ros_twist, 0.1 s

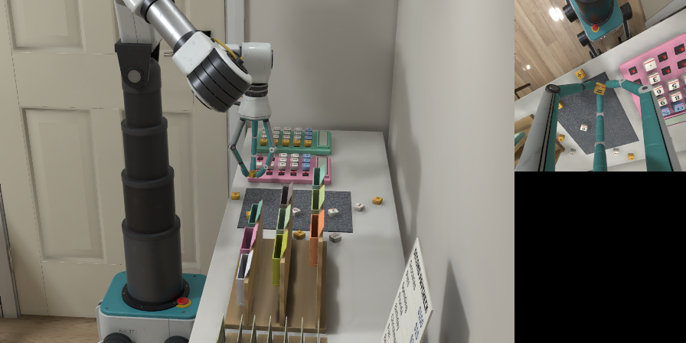R 297 -94 60, -4 -5 -100, 84 54 -6, 22, tips 0 -17 200, 16 9 200, -15 8 200. Base. Camera 465 -1842 853, -8 91 -41, 100 9 0

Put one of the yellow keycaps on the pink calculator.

twist: {linear: {x: 0.005, y: 0.147, z: 0.004}, angular: {x: -0.06, y: 0.16, z: 1.36}}
gripper: {position: 0.007}
thumb: {thumb_x: 0.000, thumb_y: 0.000, thumb_z: 0.000}
index: {index_x: 0.000, index_y: 0.000, index_z: 0.000}
middle: {middle_x: 0.000, middle_y: 0.000, middle_z: 0.000}
cmd_vel: {linear: {x: 0.000, y: 0.000}, angular: {z: 0.00}}
